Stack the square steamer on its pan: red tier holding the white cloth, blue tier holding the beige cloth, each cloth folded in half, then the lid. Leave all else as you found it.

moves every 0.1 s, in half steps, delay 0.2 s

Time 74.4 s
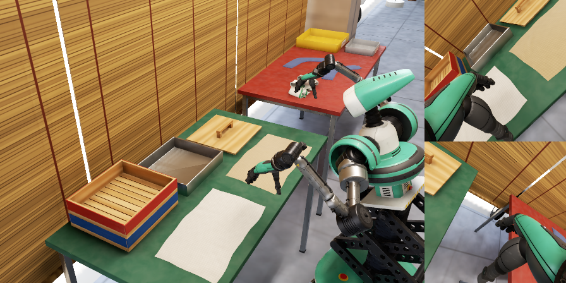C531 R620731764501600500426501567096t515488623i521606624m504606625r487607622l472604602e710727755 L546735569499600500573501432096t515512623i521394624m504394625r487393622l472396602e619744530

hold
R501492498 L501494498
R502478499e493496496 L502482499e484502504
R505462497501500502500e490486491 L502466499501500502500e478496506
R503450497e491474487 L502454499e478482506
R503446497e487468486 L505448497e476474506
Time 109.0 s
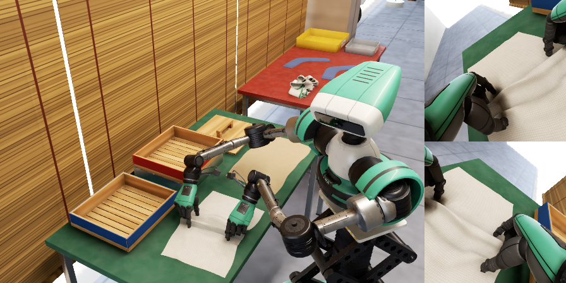C531 R477768559512599494461499408040t515506627i515579629m507543565r490541558l478541553e543722638 L514767540487599506551501586035t516488624i515419625m507457574r491460565l479461559e558714479

R501512498m500501499l500501499 Lt499490500i500509500
Rm500501499r500501499 Lt499498500i500502500
Rt500523497i501484496r500502499 Lt500492499i501506499m500500499r499499500
Rt501532492i502476491 Lt500483498i502513498m500500497r499500498l500500497
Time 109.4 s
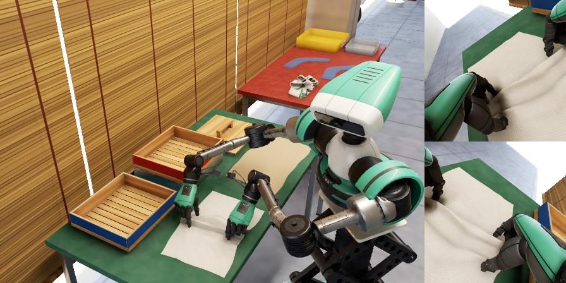C531 R477768559512599494461499408038t515508627i515577629m507545563r490542556l478542551e543722638 L514767541488599506551501586031t516486625i515424625m507457574r491460566l479461559e558714479

Ri502480492 Lt501474495i503521495r500500497l501500497
Rt502529492i502487495 Lt501474495i502518496m500500497r500500497
Rt500511498i500495500 Lt501476494i501513496m500500497r500500497l501499498
Rt499502501i499501502 Lt500486496i500508498m500500497r500500497l500500498
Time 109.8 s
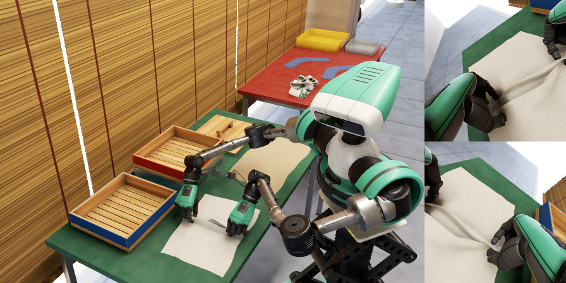C531 R477769559512599494461499408000t516536621i518554621m507545563r490543556l478542551e543722638 L514768541488599506551501586004t517468622i518443621m507457571r490460563l479461557e558714479

R500506500t500498501i499504502 L500502500t500496500i500502500m500500497l500500498
R500510500t499498501 L500504500t499505503i499495503m500500497r500500497l500500498
Rt499497502i499503502m500499502r500499501l501499501 L498508499t499506503i499494503m500500497l500499498
Rt499495502i499504502m500499503r500499503l501499502 Li499495503r500499498
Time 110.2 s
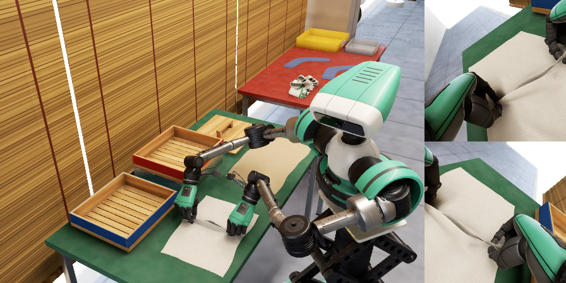C531 R477769559511599493461498408000t516537622i517556623m507545563r490543556l478542551e543722638 L514768540487599505551502586000t517461621i517444622m507457567r490460559l479460554e558714479

R500512500m500499504r500498504l501499503 Li499496502m500499499r500498500
Rt500498501i500501501m500500505r500499504l500499503 Lt499504502i499498501m500499501l500500501
Rt500505499i501495498m500500503 Lt500496500i501505499
Rt501512496i502488495m499500500r499500500l501500500 Lt501489496i502512495m499500500
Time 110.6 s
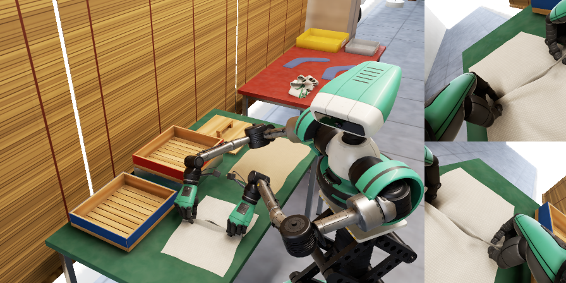C531 R477769559511599493461498408000t516537622i516556624m507544567r490541560l479540554e543722638 L514768540487599505551502586000t516461621i517444623m507456566r490459559l478459553e558714479

Rt501516494i502484493m500500497r499501498l500501498 Lt501487495i502515494m500500498r499499498l500499499
Ri502486494 Lt501487495i502515494l500499498
Rm500500497r500501497l500501498 Lm500499498
R500512500i503486494l500501498 Lt501486495m500499498r500499498
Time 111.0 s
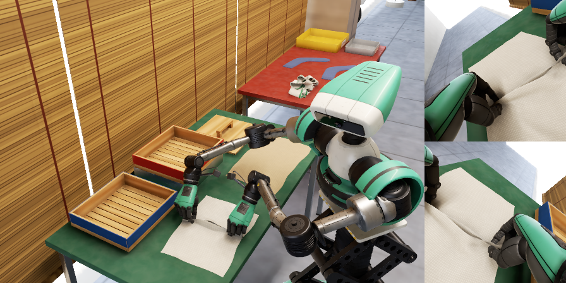C531 R477769559511599493461498408000t516539622i517553623m507544566r490542559l478541553e543722638 L514768540487599505551502586000t516460621i516445623m507456565r490458558l478459553e558714479

R500510500t502516494i503485494m500501498r500501498 L500508500i503515494l500500499
hold
Rt501516494m500501499 Li503516494
R502512499i501484493r500500499 Lt501485494
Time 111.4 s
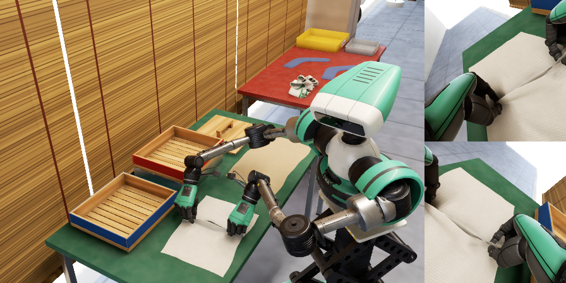C531 R477769559511599493461498408000t517539622i519553624m507545563r490543556l478542551e543722638 L514768540487599505551502586000t517460622i518445623m507455563r490457556l478459551e558714479

Rt501517494 Li501516493
L498510499t500484494i501516493
hold
Rt501518493i502483492
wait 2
